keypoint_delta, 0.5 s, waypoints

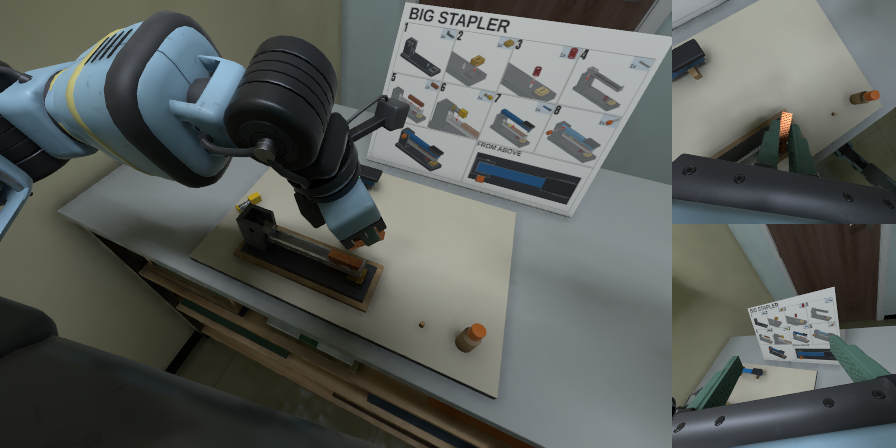R 366 39 189, -11 38 92, 97 25 1, 110. L 41 305 234, 38 91 14, 34 0 -94, 12. Base. Head 16 51. Camera 1232, 0 78 62, 100 0 0

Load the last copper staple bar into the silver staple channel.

R500500500500500500500500500 L443507542485500444522500436
